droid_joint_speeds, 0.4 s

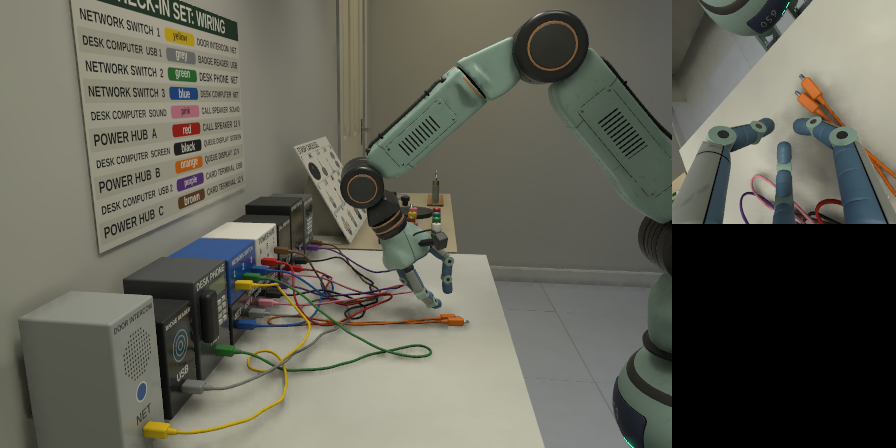R joints -1 21 100 -12 79 -16, 353 -44 37, -51 -21 -84, 77 32 -55, 25, tips 0 -21 147, 18 10 146, -18 10 147. Torso joints 115. Base. Camera 354 903 381, 18 -96 -22, -98 -19 -1

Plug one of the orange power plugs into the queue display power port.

[-0.05, -0.28, 0.35, 0.14, -0.50, 0.03, 0.82, 0.000, 0.000, 0.000, 0.000, 0.000, 0.000, 0.000, 0.000, 0.000, 0.000, 0.000, 0.000, 0.000]
